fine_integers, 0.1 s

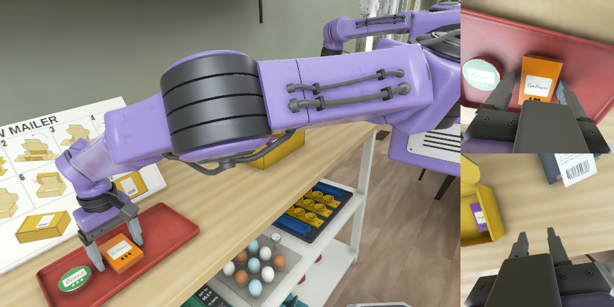R 504 -257 171, 26 0 -97, 1 -100 0, 36. L 487 579 19, 0 0 -100, 7 -100 0, 76. Base. Camera -9 668 423, 68 -59 -43, -69 -72 -10
50418,-25651,17097,-31131,-145,-4061,3643,48654,57913,1900,31372,1120,10,7647,0,0,0

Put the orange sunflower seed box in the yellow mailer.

50421,-25640,17093,-31141,-149,-4059,3643,48698,57919,1903,31372,1124,26,7347,-6,0,1
